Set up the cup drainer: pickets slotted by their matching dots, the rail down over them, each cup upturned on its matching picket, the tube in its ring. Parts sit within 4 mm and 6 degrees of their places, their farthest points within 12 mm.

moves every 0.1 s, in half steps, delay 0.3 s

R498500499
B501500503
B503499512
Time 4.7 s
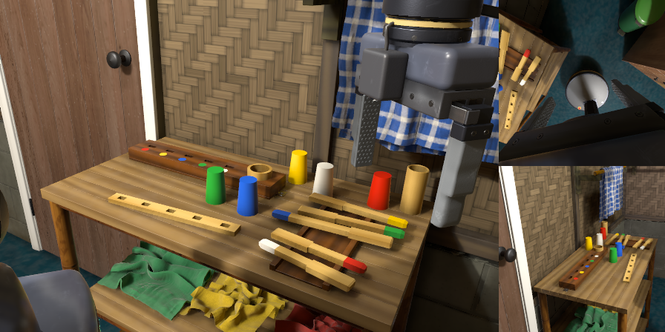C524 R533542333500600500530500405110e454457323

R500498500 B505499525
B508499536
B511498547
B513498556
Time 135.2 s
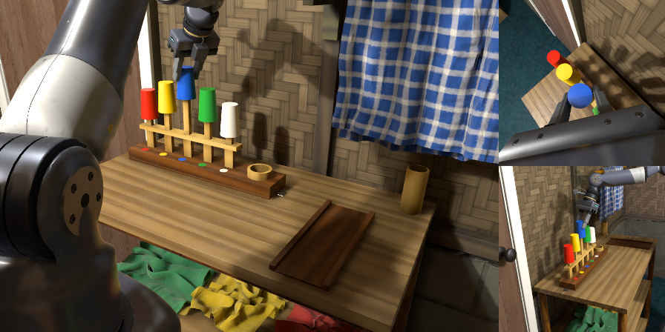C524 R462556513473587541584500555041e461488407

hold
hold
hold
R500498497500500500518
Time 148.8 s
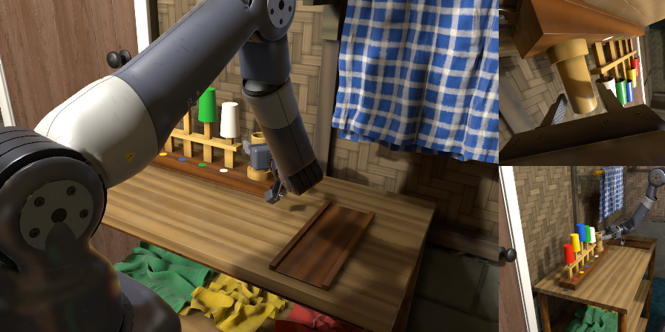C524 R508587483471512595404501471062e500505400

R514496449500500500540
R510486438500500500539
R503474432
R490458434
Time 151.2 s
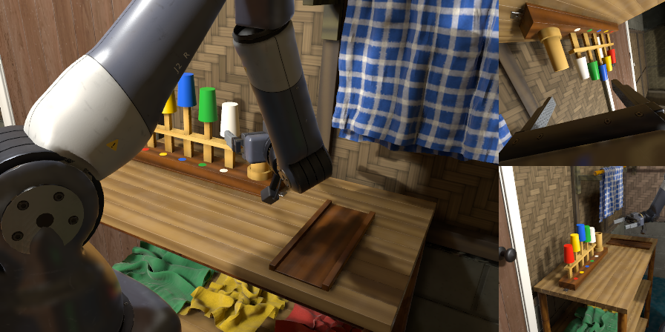C524 R504570451471512595404501471110e499483379

done
